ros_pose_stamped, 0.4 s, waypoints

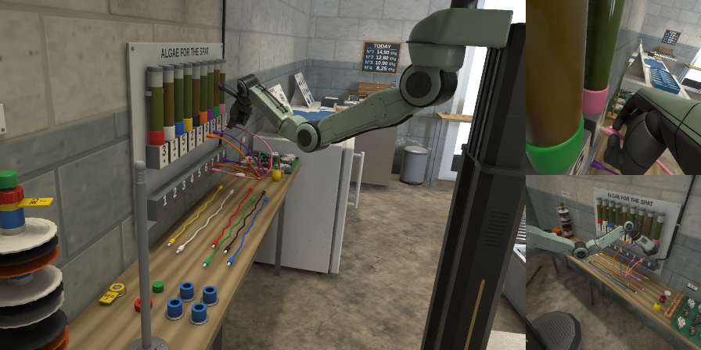R 760 -474 1031, 39 -5 -92, -1 -100 5, 0, tips 22 45 128, 24 73 130, 8 54 75, -14 51 67. Camera 252 1183 1400, 20 -93 -31, -97 -23 5
pose: {position: {x: 0.7598, y: -0.4742, z: 1.0312}, orientation: {x: 0.980, y: 0.000, z: 0.198, w: 0.026}}
gripper: {position: 0.0000}
thumb: {thumb_x: 0.0222, thumb_y: 0.0453, thumb_z: 0.1279}
index: {index_x: 0.0238, index_y: 0.0733, index_z: 0.1304}
middle: {middle_x: 0.0082, middle_y: 0.0539, middle_z: 0.0755}
ring: {ring_x: -0.0139, ring_y: 0.0515, ring_z: 0.0673}

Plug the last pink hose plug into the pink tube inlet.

pose: {position: {x: 0.7632, y: -0.4740, z: 1.0318}, orientation: {x: 0.980, y: 0.001, z: 0.199, w: 0.026}}
thumb: {thumb_x: 0.0251, thumb_y: 0.0614, thumb_z: 0.1189}
index: {index_x: 0.0268, index_y: 0.0574, index_z: 0.1213}
middle: {middle_x: 0.0082, middle_y: 0.0539, middle_z: 0.0775}
ring: {ring_x: -0.0139, ring_y: 0.0515, ring_z: 0.0683}
